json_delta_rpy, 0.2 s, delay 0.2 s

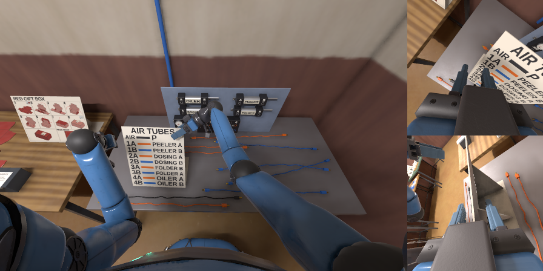R 584 161 1043, -26 82 -51, 90 1 -45, 45. L 474 420 1080, 49 25 -84, 45 -90 0, 32. Base. Camera 106 4 1638, 62 3 -78, 4 -100 0

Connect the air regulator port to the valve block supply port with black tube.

{"right": {"grip": 0.05}}
